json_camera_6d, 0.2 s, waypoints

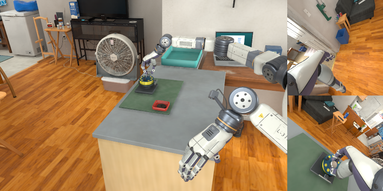R 36 -148 1508, 4 88 47, -96 -8 25, 21, tips 15 29 124, 24 65 125, 7 66 125, -10 42 57, -21 41 52. L 162 200 693, 4 88 47, 93 -20 30, 96, tips 15 12 123, 21 -106 124, 4 -106 125, -13 -107 122, -28 -104 102. Base. Camera 729, -4 -88 -47
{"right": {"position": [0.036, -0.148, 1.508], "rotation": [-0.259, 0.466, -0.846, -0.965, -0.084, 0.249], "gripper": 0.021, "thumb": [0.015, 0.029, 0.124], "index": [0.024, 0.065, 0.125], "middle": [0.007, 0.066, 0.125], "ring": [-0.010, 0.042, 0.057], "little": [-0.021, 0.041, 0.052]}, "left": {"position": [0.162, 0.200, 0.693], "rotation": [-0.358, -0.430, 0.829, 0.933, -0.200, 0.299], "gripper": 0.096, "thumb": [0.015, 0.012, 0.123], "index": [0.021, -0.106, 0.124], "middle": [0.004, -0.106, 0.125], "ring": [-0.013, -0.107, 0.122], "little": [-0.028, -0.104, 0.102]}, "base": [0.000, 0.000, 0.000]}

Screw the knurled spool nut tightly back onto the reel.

{"right": {"position": [0.023, -0.152, 1.524], "rotation": [-0.242, 0.466, -0.851, -0.970, -0.083, 0.230], "gripper": 0.006, "thumb": [0.016, 0.041, 0.121], "index": [0.023, 0.061, 0.124], "middle": [0.006, 0.059, 0.123], "ring": [-0.010, 0.042, 0.056], "little": [-0.021, 0.041, 0.051]}, "left": {"position": [0.162, 0.201, 0.693], "rotation": [-0.358, -0.431, 0.829, 0.933, -0.200, 0.299], "gripper": 0.096, "thumb": [0.015, 0.012, 0.123], "index": [0.021, -0.106, 0.124], "middle": [0.004, -0.106, 0.125], "ring": [-0.013, -0.107, 0.122], "little": [-0.028, -0.104, 0.102]}, "base": [0.000, 0.000, 0.000]}
